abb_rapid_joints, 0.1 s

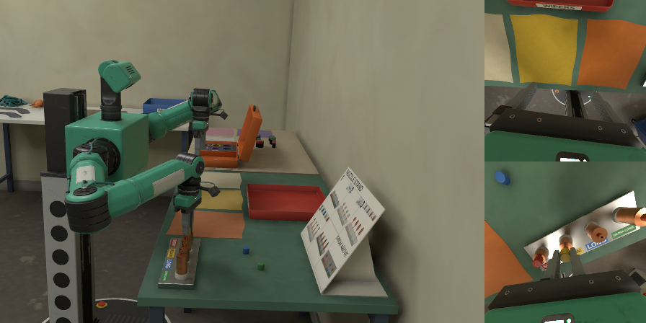R joints 87 71 -79 134 -85 97 -107, 404 -305 101, -1 0 -100, -18 -98 1, 20. L joints 112 50 -79 134 -60 99 -92, 351 181 239, 0 0 -100, 0 -100 0, 110. Torso joints 513. Base. Camera 684 -1715 713, -8 96 -26, 99 10 5
T_ROB_R: MoveAbsJ [86.8,71.2,-79.3,134.0,-85.2,96.7,-106.7], vmax, fine, tool0;
T_ROB_R: g_MoveTo 20.1;
T_ROB_L: MoveAbsJ [111.8,50.0,-78.5,134.5,-59.9,99.5,-91.5], vmax, fine, tool0;
T_ROB_L: g_MoveTo 110.0;
Set_torso [513.1];
Set_base [0.0,0.0,0.0];

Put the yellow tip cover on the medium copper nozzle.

T_ROB_R: MoveAbsJ [86.5,71.3,-79.5,133.9,-85.6,96.4,-107.0], vmax, fine, tool0;
T_ROB_R: g_MoveTo 15.2;
Set_base [0.1,-0.1,0.0];
